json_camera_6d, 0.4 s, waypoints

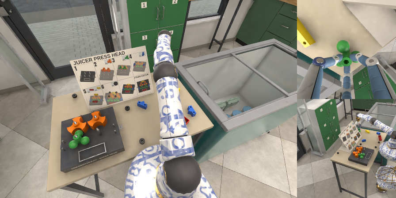R 90 -186 949, 1 61 79, -54 -66 52, 20, tips 0 -19 146, 16 8 146, -15 10 146. Base. Head -21 51. Camera 692, 0 -63 -78
{"arm": {"position": [0.090, -0.186, 0.949], "rotation": [-0.840, 0.435, -0.325, -0.543, -0.663, 0.515], "gripper": 0.020, "thumb": [0.000, -0.019, 0.146], "index": [0.016, 0.008, 0.146], "middle": [-0.015, 0.010, 0.146]}, "base": [0.000, 0.000, 0.000], "head": [-0.359, 0.890]}

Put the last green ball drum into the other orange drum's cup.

{"arm": {"position": [0.081, -0.229, 0.832], "rotation": [-0.861, 0.407, -0.307, -0.509, -0.676, 0.532], "gripper": 0.006, "thumb": [0.000, -0.002, 0.137], "index": [-0.004, -0.001, 0.134], "middle": [0.004, -0.005, 0.134]}, "base": [0.000, 0.000, 0.000], "head": [-0.360, 0.890]}
